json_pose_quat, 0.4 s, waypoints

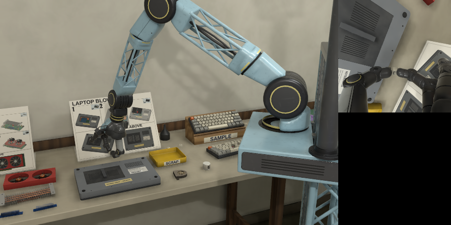R 794 -119 78, 29 -7 -96, 83 -47 29, 10, tips 0 -19 158, 30 113 166, 0 15 160, -30 114 166. Base. Camera 43 1181 744, 32 -90 -31, -94 -33 -2
{"arm": {"position": [0.794, -0.119, 0.078], "rotation": [0.105, 0.851, 0.503, 0.106], "gripper": 0.010, "thumb": [0.000, -0.019, 0.158], "index": [0.030, 0.113, 0.166], "middle": [0.000, 0.015, 0.160], "ring": [-0.030, 0.114, 0.166]}, "base": [0.000, 0.000, 0.000]}

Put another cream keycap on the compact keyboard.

{"arm": {"position": [0.659, -0.214, 0.075], "rotation": [0.156, 0.753, 0.633, 0.091], "gripper": 0.006, "thumb": [0.000, -0.017, 0.157], "index": [0.030, 0.114, 0.166], "middle": [0.000, 0.012, 0.159]}}
